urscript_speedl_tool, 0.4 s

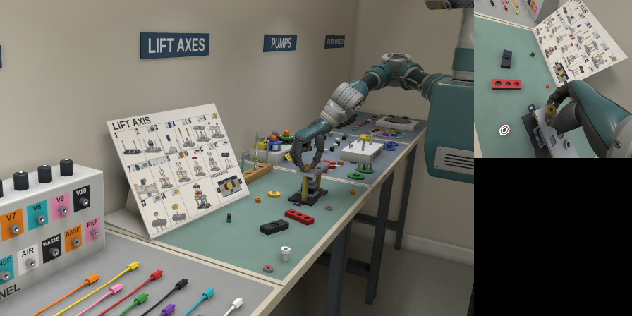R 225 385 1327, 1 100 0, -99 1 -12, 18, tips 14 30 124, 24 63 125, 6 63 125, -10 41 58, -21 40 53. Base. Camera 504, 1 27 96, 100 -5 0

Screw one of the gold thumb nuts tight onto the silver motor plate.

speedl(in_tool([0.000, 0.000, 0.001, 0.01, 0.01, 1.74]), a=5)
rq_move(247)
set_thumb([0.000, 0.000, 0.000])
set_index([0.000, 0.000, 0.000])
set_middle([0.000, 0.000, 0.000])
set_ring([0.000, 0.002, -0.002])
set_little([-0.001, 0.002, -0.003])
set_base([0.000, 0.000, 0.000])
